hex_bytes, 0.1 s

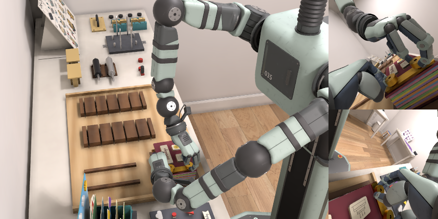R 84 1002 1038, -1 100 0, 63 0 -78, 16, tips 13 26 103, 19 54 105, 5 55 105, -8 35 48. L 3 1015 1041, 8 80 60, 30 56 -78, 0, tips 18 -37 68, 14 -40 105, 5 -36 63, -8 -34 56. Base. Camera 1087, 0 60 80, 100 -1 0

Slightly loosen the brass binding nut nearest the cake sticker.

7F88048007FF8007D8FDD80080080080080080080080080080080C7F67FF8057FD800800800FFF800800800800800800800800800800800800800800800
